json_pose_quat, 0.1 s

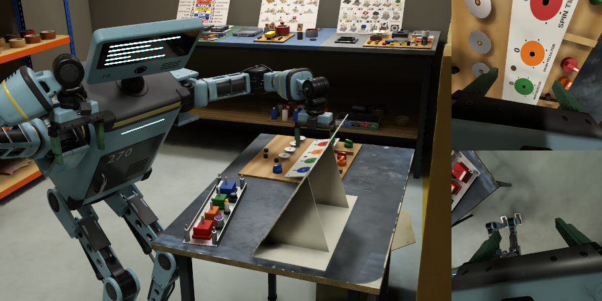R 342 -323 278, 0 0 -100, 0 -100 0, 110. L 478 513 62, 0 -1 -100, 95 30 0, 110. Base. Camera 1480 -999 776, -64 67 -37, 74 67 -4
{"right": {"position": [0.342, -0.323, 0.278], "rotation": [0.000, -1.000, 0.000, 0.000], "gripper": 0.110}, "left": {"position": [0.478, 0.513, 0.062], "rotation": [0.003, 0.591, 0.807, -0.002], "gripper": 0.110}, "base": [0.000, 0.000, 0.000]}

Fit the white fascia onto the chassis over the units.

{"left": {"position": [0.478, 0.513, 0.057], "rotation": [0.000, 0.589, 0.808, 0.000]}}
